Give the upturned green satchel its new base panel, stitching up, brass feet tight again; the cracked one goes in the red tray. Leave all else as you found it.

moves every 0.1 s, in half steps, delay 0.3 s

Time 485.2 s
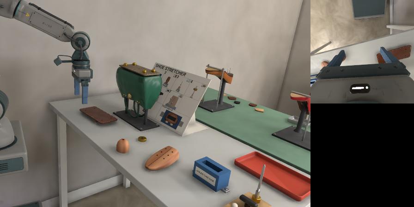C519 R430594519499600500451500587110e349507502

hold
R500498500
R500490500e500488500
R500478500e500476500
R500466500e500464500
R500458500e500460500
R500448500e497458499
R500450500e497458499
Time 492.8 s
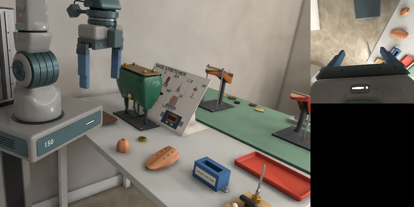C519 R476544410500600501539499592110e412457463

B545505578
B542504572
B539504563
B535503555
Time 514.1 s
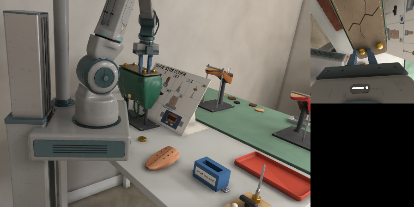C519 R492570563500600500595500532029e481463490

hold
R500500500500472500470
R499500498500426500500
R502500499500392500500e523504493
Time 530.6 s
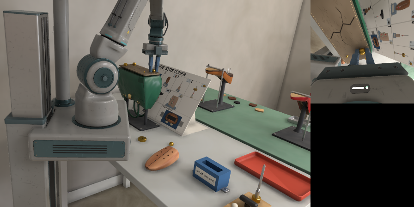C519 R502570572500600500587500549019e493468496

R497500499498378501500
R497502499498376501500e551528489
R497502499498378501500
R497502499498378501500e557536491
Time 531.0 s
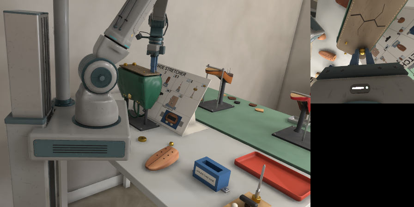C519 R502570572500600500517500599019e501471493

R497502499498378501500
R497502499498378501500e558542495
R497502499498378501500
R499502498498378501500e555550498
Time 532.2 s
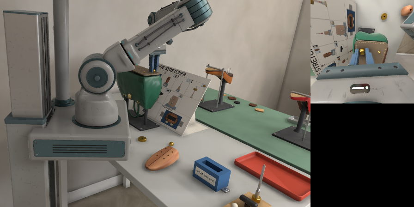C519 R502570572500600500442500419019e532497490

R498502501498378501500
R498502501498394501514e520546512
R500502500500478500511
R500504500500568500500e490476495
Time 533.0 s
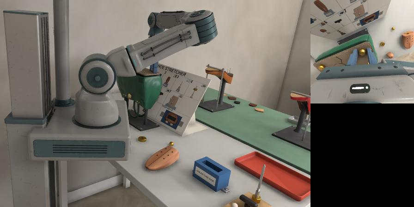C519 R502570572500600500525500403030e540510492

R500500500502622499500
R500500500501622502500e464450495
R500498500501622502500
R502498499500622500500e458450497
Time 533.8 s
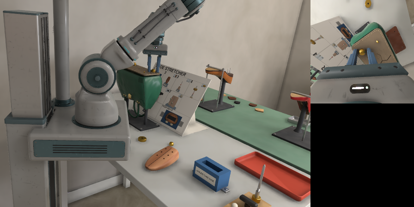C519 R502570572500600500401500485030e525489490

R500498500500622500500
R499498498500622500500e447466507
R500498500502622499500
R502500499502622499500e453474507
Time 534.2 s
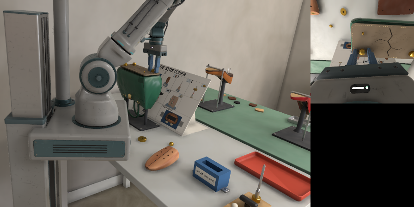C519 R502570572500600500427500568030e514479491

R500498500502622499500
R500500500500622500500
R500498500500620500500e460484509
R500498500502620499500
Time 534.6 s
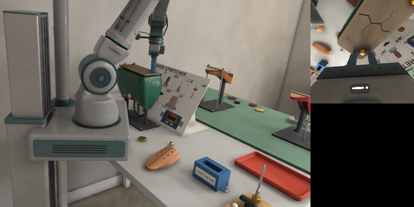C519 R502570572500600500519500598030e503472493

R501500497502622499500
R499500498502614499500
R500500500500572500500e471492509
R500500500500528500500
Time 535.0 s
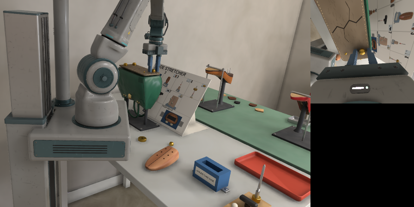C519 R502570572500600500588500547030e494469495

hold
hold
R502498499500448500470
R500500500500400500500
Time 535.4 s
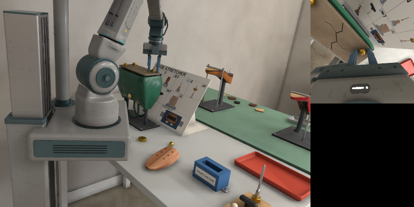C519 R502570572500600500600500504030e488467497

R500500500500378500500
R500500500498378501500e537510490
R499500498498378501500
R497500499500378500500e543516488
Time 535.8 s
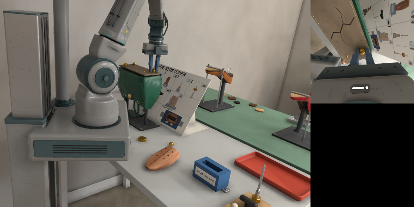C519 R502570572500600500587500548018e490467496

R497500499498378501500
R497500499498378501500
R497502499498378501500e550524490
R497502499498378501500
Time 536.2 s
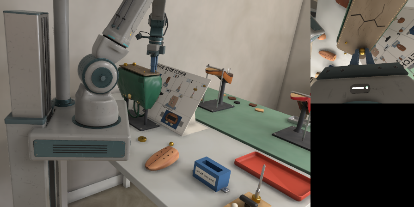C519 R502570572500600500527500596018e498470494

R499502498498378501500e557534491
R499502498498378501500
R499502498498378501500e558542495
R499502498498378501500
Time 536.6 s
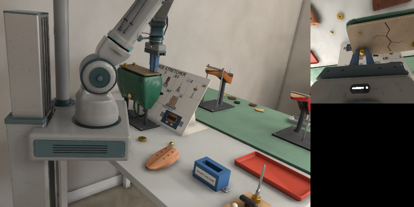C519 R502570572500600500442500582018e507474492

R499502498497376499500e555550498
R499502498497378499500
R499502498498378501500e550554502
R499502498498378501500
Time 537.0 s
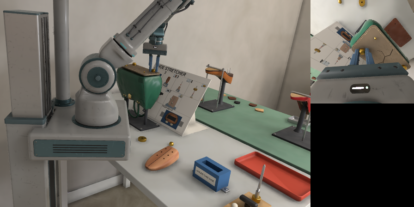C519 R502570572500600500400500506018e519482490

R499502498498378501500e545556504
R499502498498378501500
R499502498498378501500e537556507
R499502498498378501500
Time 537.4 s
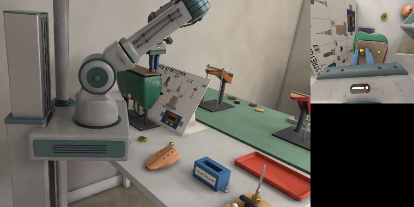C519 R502569572500600500442500418018e529493490

R497502499498378501500e530554510
R498502501498394501515
R498502501500476500512
R499502498500566500500e488476496
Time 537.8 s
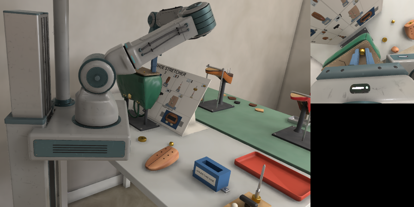C519 R502569572500600500528500404018e537504491

R499500498500614500500
R500500500501622502500e471452492
R500500500500622500500
R499500498500622500500e466450494
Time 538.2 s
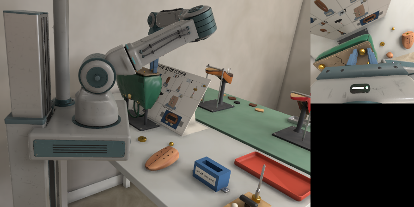C519 R502570572500600500526500403030e538507492

R500498500502622499500
R500498500502622499500e460450496
R500498500500622500500
R499500498501622502500
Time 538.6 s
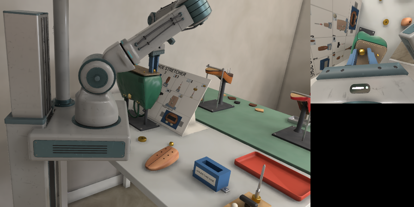C519 R502570572500600500441500420030e531496490

R502500499501622502500e451454501
R500498500502622499500
R500498500502622499500e449460507
R499498498500622500500
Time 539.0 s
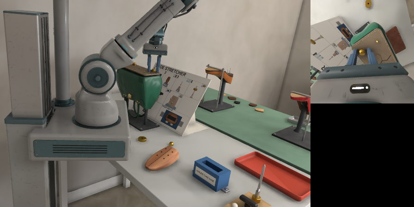C519 R502570572500600500400500496030e521485490

R502500499501622502500
R500498500502622499500e450472509
R498498501502622499500
R499500498500622500500
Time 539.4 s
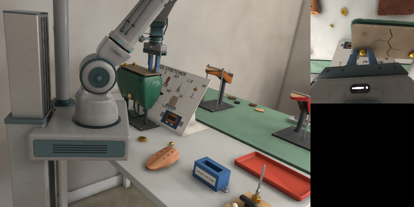C519 R502570572500600499435500576030e510476491

R502500499500622500500
R500498500502622499500e463484510
R500498500502622499500
R500500500503622501500
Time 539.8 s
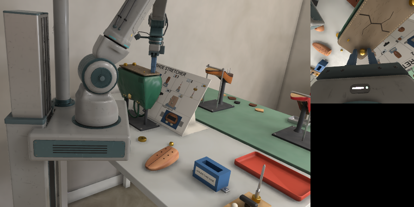C519 R502570572500600499519501598030e500471494

R500500500500622500500
R500498500500614500500
R500498500500572500500
R500500500502526499500
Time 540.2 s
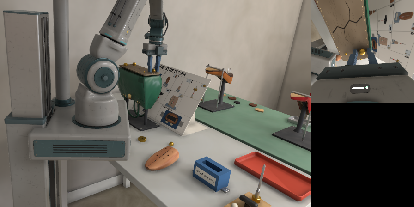C519 R502570572500600500589500546030e492468496

hold
R501500497
R499500498500492500470
R500500500498450501500
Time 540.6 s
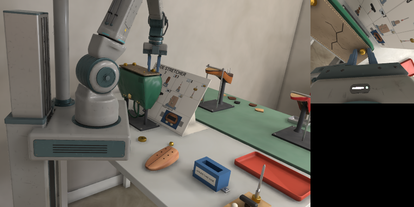C519 R502570572500600500600500505030e487466497

R500500500498404501500
R500500500500382500500
R500500500500378500500e532510490
R498500501500378500500
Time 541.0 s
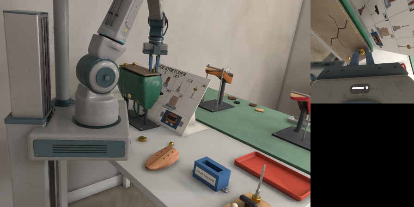C519 R502570572500600500598500519018e488467497

R497500499500378500500e539514489
R497500499498378501500
R497500499498378501500
R497500499498378501500e548524490
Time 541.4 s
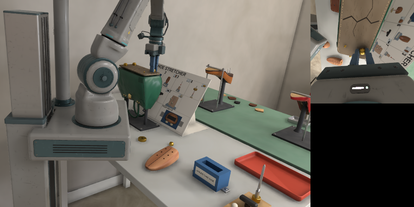C519 R502570572500600500538500593018e494468495

R497502499498378501500
R497502499498378501500e554532490
R499502498498376501500
R499502498498376501500e557540493
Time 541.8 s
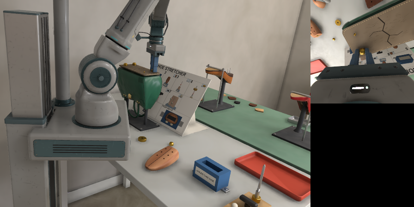C519 R502570572500600500452500587018e503472493

R499502498498378501500
R499502498498378501500e556546496
R499502498498378501500
R499502498500378500500e553552499
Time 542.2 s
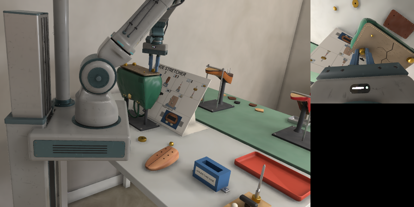C519 R502569572500600500401500516018e514479490

R499502498500378500500
R499502498500378500500e546556504
R499502498498378501500
R499502498498378501500e540556508
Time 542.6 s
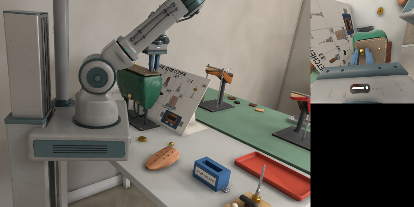C519 R502569572500600500426500433018e525489490

R499502498500378500500
R500502500500378500500e531554509
R500502500500394500515
R500502500500478500512e506514504
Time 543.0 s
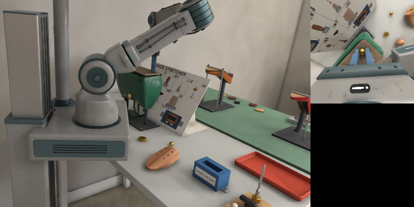C519 R502569572500600500506500400018e534500490

R498502501500568500500
R497500499500612500500e473454495
R499500498500622500500
R502500499500622500500e466448494
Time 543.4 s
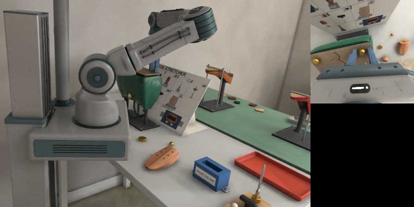C519 R502570572500600500545500411030e538507491

R500498500500622500500
R498498501502622499500e461450498
R500498500502622499500
R502500499500622500500
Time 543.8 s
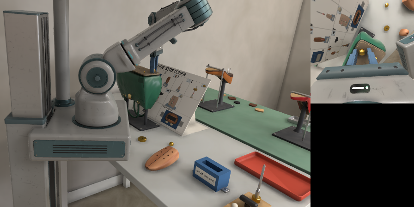C519 R502570572500600500460500408030e532497490

R500500500500622500500e451454501
R500498500502622499500
R499498498502622499500
R499498498501622502500e449462507
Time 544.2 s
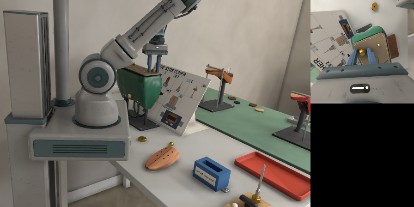C519 R502570572500600499403500474030e522486490

R500500500501622502500
R503500501502622499500e452472508
R500498500502622499500
R499498498500622500500
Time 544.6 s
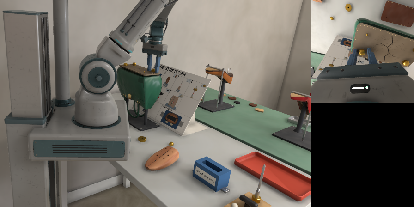C519 R502570572500600500420500560030e511477491

R500498500500622500500e457480510
R500498500502622499500
R500500500502622499500
R500500500502622499500
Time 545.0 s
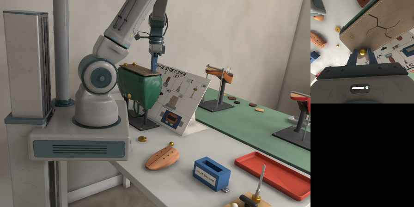C519 R502570572500600499497501600030e500471493

R500500500500620500500e473490508
R499498498501622502500
R501498497503614501500
R500500500502572499500
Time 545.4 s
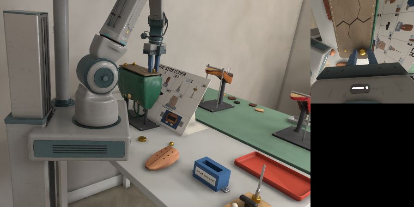C519 R502570572500600500576500565030e492468496

R500500500
R502500499500504500500
hold
R500500500500492500470
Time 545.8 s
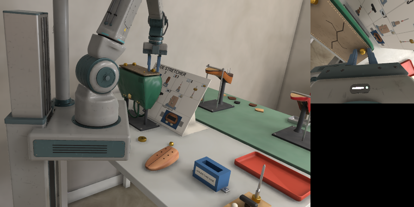C519 R502570572500600500600500505030e487466497

R500500500498450501500
R500500500497404499500e525508493
R499500498500382500500
R499500498500378500500
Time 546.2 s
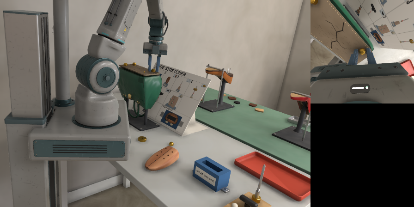C519 R502570572500600500599500511019e487466497

R499500498500378500500e535510491
R499500498498378501500
R497500499498378501500
R497502499498376501500e546520491
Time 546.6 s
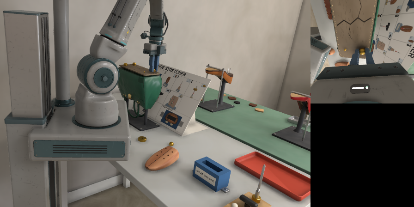C519 R502570572500600500558500582018e492468495

R497502499498376501500
R499502498498378501500e554528490
R499502498498378501500
R499502498497378499500e557536491
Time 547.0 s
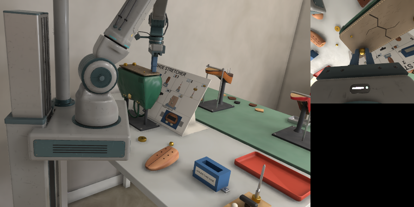C519 R502569572500600500472500596018e500471493

R499502498497378499500
R499502498498378501500
R499502498498378501500e556546496
R499502498498378501500
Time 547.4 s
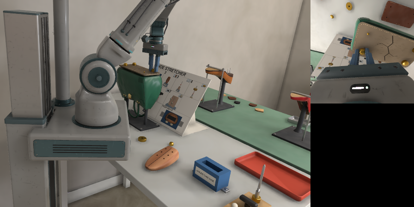C519 R502569572500600500412500548018e511477491

R499502498498378501500e552552502
R499502498500378500500
R499502498498378501500e546556504
R499502498497378499500
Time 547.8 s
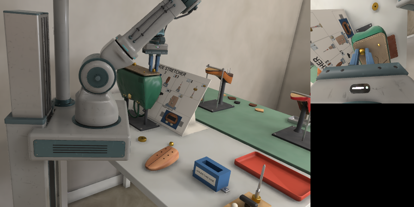C519 R502569572500600500413500451018e523486490

R499502498500378500500e539556507
R497504499498378501500
R497504499498378501500e532556511
R498504501498394501515
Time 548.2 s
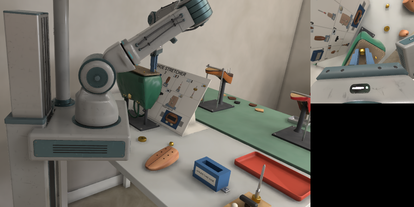C519 R502569572500600500473500404018e532497490

R500504500500476500512e507514502
R498502501500566500500
R497498499500614500500e474454493
R497498499500622500500
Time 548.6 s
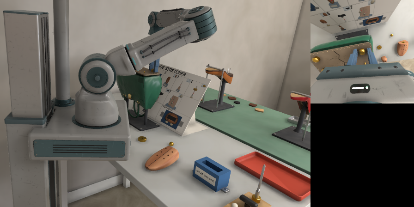C519 R502569572500600500557500418032e538507492

R502500499501622502500e467450493
R502500499502622499500
R500498500502622499500e460448496
R498498501500622500500
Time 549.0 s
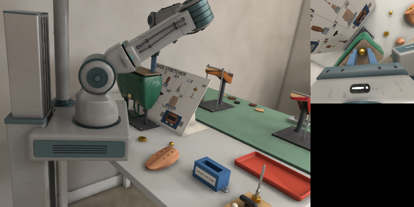C519 R502570572500600500481500402030e534500491

R500500500501622502500e455454500
R502500499502622499500
R499498498500622500500e449456502
R499498498500622500500
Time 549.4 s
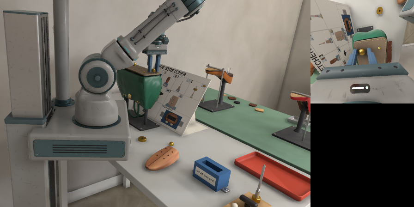C519 R502569572500600500417500444030e525489490

R500500500500622500500e449462507
R500498500502622499500
R500498500502622499500
R500498500502622499500e453474507
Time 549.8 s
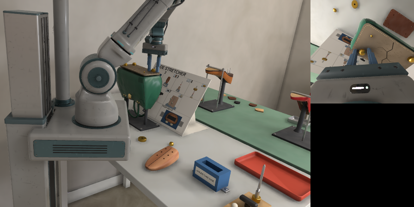C519 R502570572500600499408500540030e514479491

R500498500501622502500
R502500499501622502500
R500500500502622499500
R499498498502622499500e462486508
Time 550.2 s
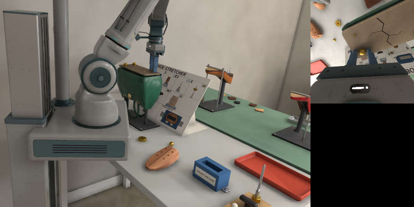C519 R502569572500600500474500597030e503472493

R500498500500622500500
R502500499500622500500
R500500500500622500500
R499498498502612499500
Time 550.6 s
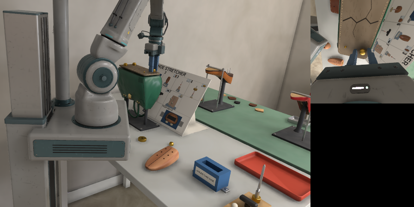C519 R502569572500600500560500580030e494468495

R500500500502572499500
R500500500
R500500500500504500500
hold
